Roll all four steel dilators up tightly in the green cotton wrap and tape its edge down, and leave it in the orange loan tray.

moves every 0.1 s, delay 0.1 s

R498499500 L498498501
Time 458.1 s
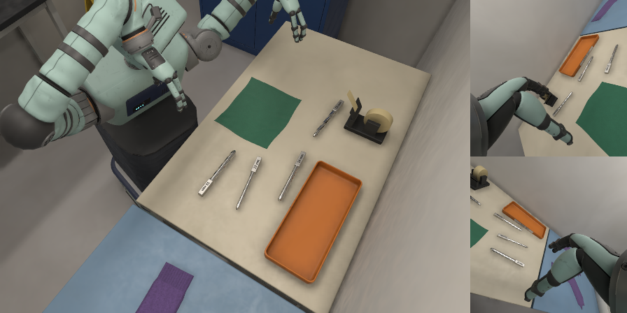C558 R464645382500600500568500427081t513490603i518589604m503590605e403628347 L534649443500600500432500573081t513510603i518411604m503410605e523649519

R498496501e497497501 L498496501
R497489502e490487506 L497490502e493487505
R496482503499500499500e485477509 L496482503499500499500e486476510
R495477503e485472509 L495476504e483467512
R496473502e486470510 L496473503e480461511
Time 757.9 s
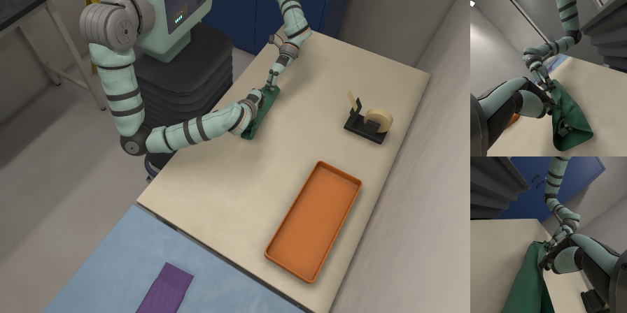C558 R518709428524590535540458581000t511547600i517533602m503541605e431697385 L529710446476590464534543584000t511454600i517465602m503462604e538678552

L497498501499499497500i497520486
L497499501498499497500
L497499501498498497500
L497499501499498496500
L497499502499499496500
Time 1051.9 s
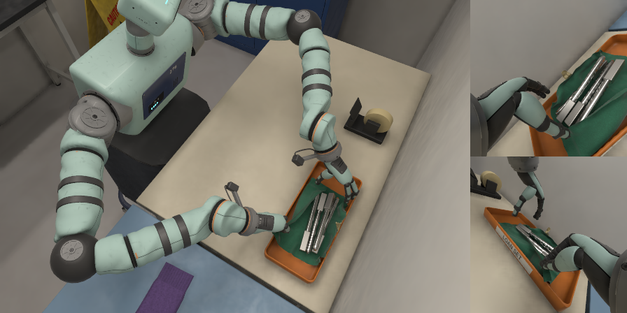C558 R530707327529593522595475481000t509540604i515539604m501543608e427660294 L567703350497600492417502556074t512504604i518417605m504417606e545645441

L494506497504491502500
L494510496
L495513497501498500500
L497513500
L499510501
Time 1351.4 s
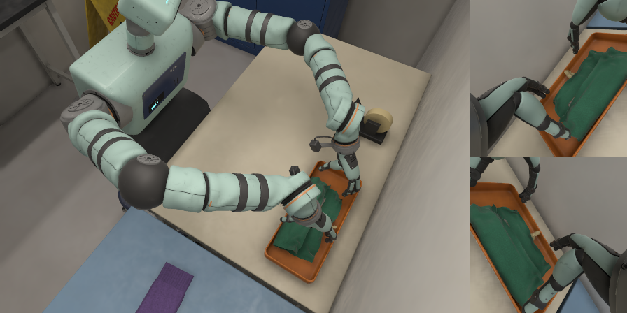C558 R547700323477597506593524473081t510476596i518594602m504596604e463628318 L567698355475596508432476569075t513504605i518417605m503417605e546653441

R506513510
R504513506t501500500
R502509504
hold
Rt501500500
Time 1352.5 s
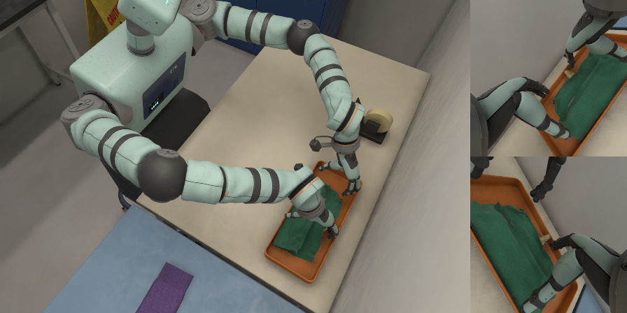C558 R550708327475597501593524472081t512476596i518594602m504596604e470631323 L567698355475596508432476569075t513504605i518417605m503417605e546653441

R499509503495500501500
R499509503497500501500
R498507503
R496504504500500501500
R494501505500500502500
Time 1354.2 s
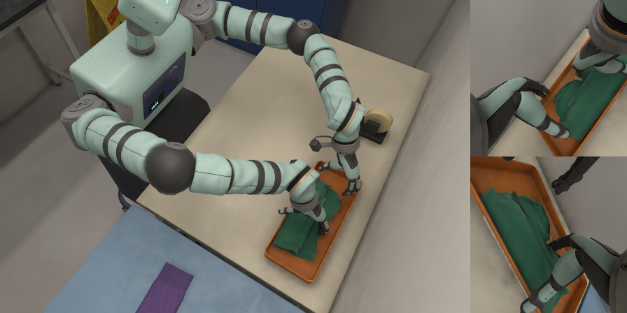C558 R546714332469595495591529470081t513476596i518594602m504596605e473631326 L567698355475596508432476569075t513504605i518417605m503417605e546653441

R504499497m499504498
R503499498m499502500
Rm499499501
Ri500502499
Rm500498502
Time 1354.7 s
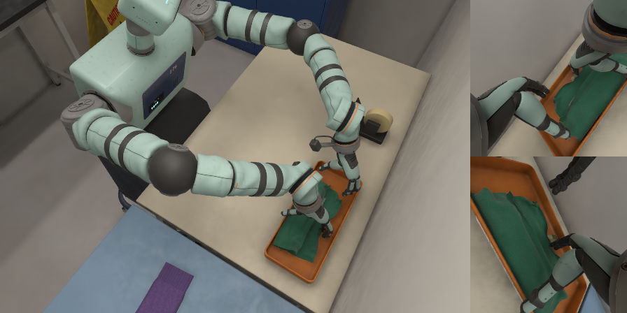C558 R548714331470595496591528470081t513476596i518594602m504598603e474633326 L567698355475596508432476569075t513504605i518417605m503417605e546653441

Rm500497502
Rm500497502
Rm500496502 L502498505
R500499501501502500500m500495502 L506498511
R501498502502503499500m499495501 L508499514
R501498503502502499500 L508499515
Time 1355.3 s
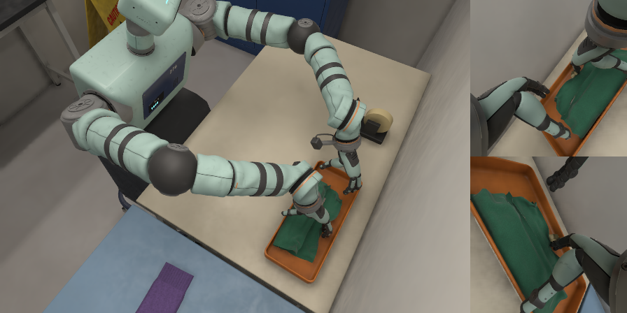C558 R549714331470595497591527469081t513476596i518594602m503595605e474633326 L569698358475596508431476569075t513504605i518417605m503417605e547653444

R500498503502502500500m499500498 L505498511
R500498503502503500500m500503498e503503503 L501498505
R501498502502503499500m501504499e505502505
R501497502501502499500t501500501
R501497503501502499500
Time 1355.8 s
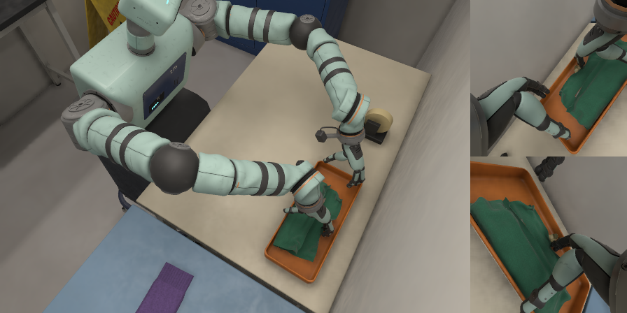C558 R550714332471596502590528466081t513476596i518594602m503596604e475632328 L571698361475596508432476569075t513504605i518417605m503417605e548653447

R501498504502503499500t499499500
R501497504502503499500t496497498
R501497504501503498500
R501498504501503498500
R501498503502503499500
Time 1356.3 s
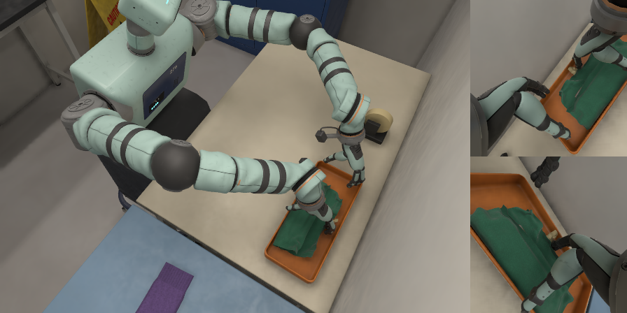C558 R551713334473596505589527462081t511477598i518594602m504597604e475632328 L571698361475596508432476569075t513504605i518417605m503417605e548653446

R501497503502503499500
R501497504502503498500
R501498504502503498500
R501498503501503499500
R501498503501502499500
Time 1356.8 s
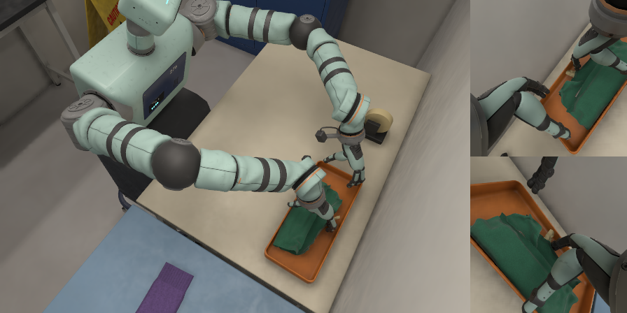C558 R552713336476597510587526458081t510477597i518594602m504597604e475632329 L571698361475596508432476569075t513504605i518417605m503417605e548653446

hold
hold
hold
hold
hold
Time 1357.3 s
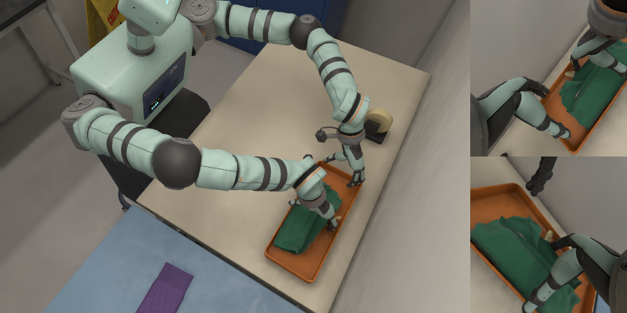C558 R553713336477597512586526456081t510477597i518594602m504597604e475632329 L571698361475596508432476569075t513504605i518417605m503417605e548653446

L498498500
hold
hold
R498498500
R497496500
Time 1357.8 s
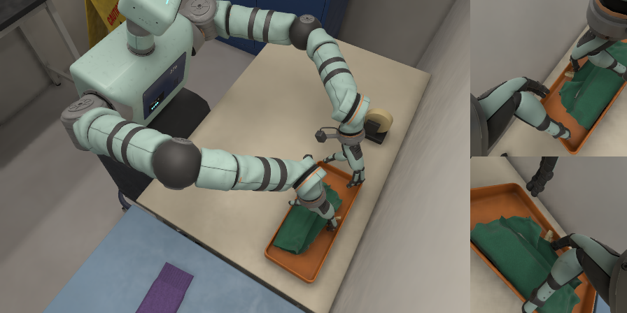C558 R553713336477597512586526457081t510476597i518594602m504597604e475632329 L571698361475596508432476569075t513504605i518417605m503417605e548653446

R496494499501499500500
R495493499
R494493499501498501500
R494494499502498501500
R494494499502499501500
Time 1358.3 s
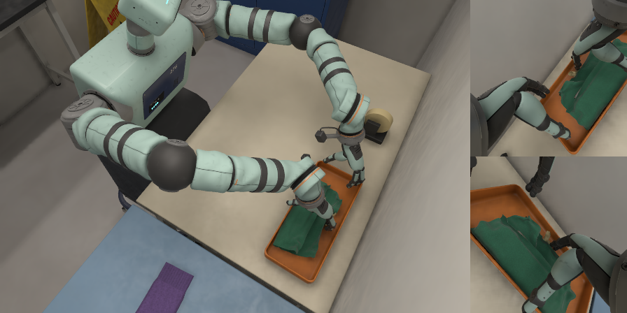C558 R551710335476596513587527459081t510476597i518594602m504597604e474631327 L571698361475596508432476569075t513504605i518417605m503417605e548653446

R494494499501499501500
R495495500501499501500
R495495500501499502500
R494495500501499502500
R494495499502499501500
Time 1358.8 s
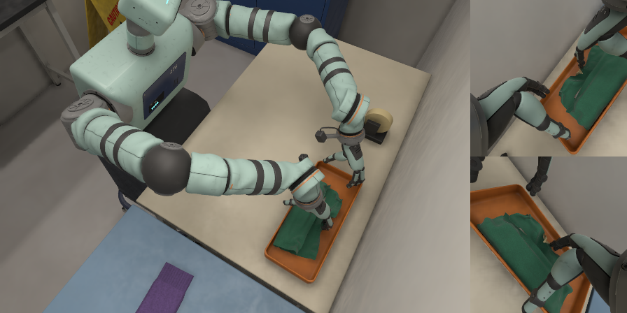C558 R549708335473595515587531461081t510476597i518594602m504597604e472630325 L571698361475596508432476569075t513504605i518417605m503417605e548653446

R495495499502499501500
R496496500
hold
hold
hold
R498498501500500501500
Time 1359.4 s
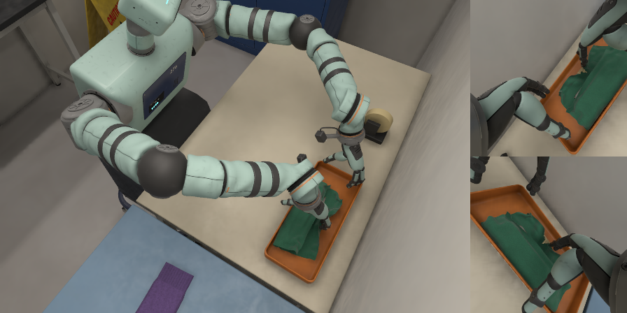C558 R547707335472595516587532463081t510476597i518594602m504597604e470630324 L571698361475596508432476569075t513504605i518417605m503417605e548653446

R497497502501500503500
R497496502501500503500
R497496501501500503500
R496496502501500503500
R496496502501500502500
